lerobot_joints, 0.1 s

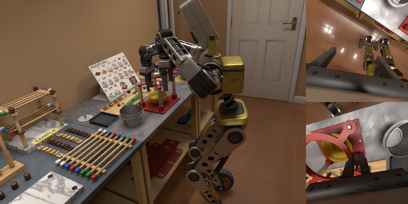R joints 106 24 -93 97 -75 92 -87, 421 -55 189, -1 -1 -100, 34 94 -1, 16. L joints 164 74 -117 125 134 -115 52, 240 299 326, 0 0 -100, -8 -100 0, 110. Torso joints 352. Base. Camera 81 1287 709, 21 -88 -43, -98 -19 -10
{"right_j1.pos": 106.3, "right_j2.pos": 23.6, "right_j3.pos": -92.9, "right_j4.pos": 96.8, "right_j5.pos": -74.6, "right_j6.pos": 92.4, "right_j7.pos": -86.8, "right_grip.pos": 14, "left_j1.pos": 164.3, "left_j2.pos": 73.7, "left_j3.pos": -116.8, "left_j4.pos": 124.7, "left_j5.pos": 133.5, "left_j6.pos": -115.1, "left_j7.pos": 51.8, "left_grip.pos": 100, "t1.pos": 351.8, "forward.pos": 0.0, "left.pos": 0.0, "turn_left.pos": 0.0}

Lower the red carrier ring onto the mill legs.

{"right_j1.pos": 105.9, "right_j2.pos": 23.3, "right_j3.pos": -93.3, "right_j4.pos": 96.7, "right_j5.pos": -74.9, "right_j6.pos": 92.4, "right_j7.pos": -86.6, "right_grip.pos": 0, "left_j1.pos": 164.4, "left_j2.pos": 73.8, "left_j3.pos": -116.8, "left_j4.pos": 124.7, "left_j5.pos": 133.5, "left_j6.pos": -115.2, "left_j7.pos": 51.8, "left_grip.pos": 100, "t1.pos": 351.9, "forward.pos": 0.0, "left.pos": 0.0, "turn_left.pos": 0.0}
